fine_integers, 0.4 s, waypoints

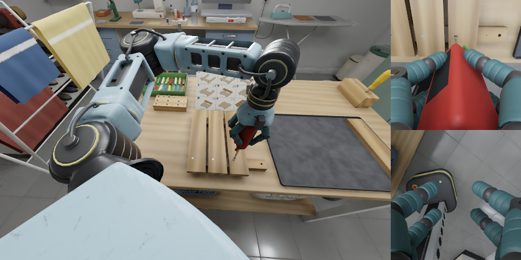R 387 -320 151, 1 1 -100, -20 -98 -1, 35, tips 18 -26 131, 19 26 131, -19 26 131, -19 -26 131. L 382 131 207, 0 -1 -100, 68 -73 1, 15, tips 22 15 128, 19 -16 129, -19 -15 129, -19 18 130. Base. Head 46 52. Camera 102 53 554, 43 45 -78, 72 -69 0
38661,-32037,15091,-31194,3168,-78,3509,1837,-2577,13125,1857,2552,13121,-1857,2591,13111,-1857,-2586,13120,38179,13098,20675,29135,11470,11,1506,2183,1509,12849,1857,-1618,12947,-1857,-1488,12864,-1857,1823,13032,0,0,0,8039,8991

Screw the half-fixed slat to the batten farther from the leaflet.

38835,-31955,15090,-31208,3170,-60,3464,1836,-2581,13122,1857,2563,13116,-1857,2632,13201,-1857,-2611,13154,38179,13098,19475,29143,11502,-122,50,1859,-1482,10953,1857,2783,9552,-1857,2707,9670,-1857,-2774,9440,-1,11,-5,8025,8991
